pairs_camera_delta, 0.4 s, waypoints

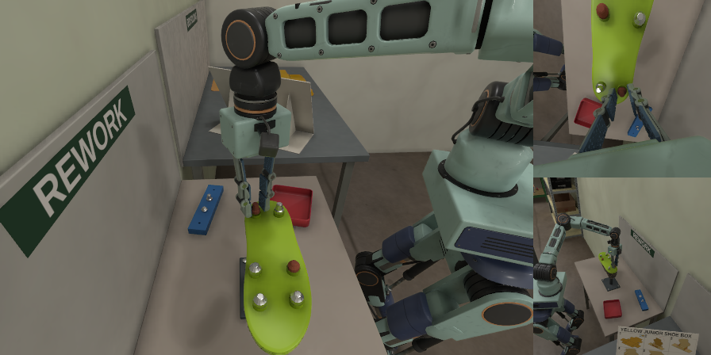R -21 46 520, -3 81 58, -87 27 -42, 26. Base. Camera 576, 2 -81 -58

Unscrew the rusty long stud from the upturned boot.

position x=+0 y=+1 z=+1 rotation rx=-1.4 ry=+41.8 rz=+29.8 | base forward=+0 left=+0 turn_left=+0.0
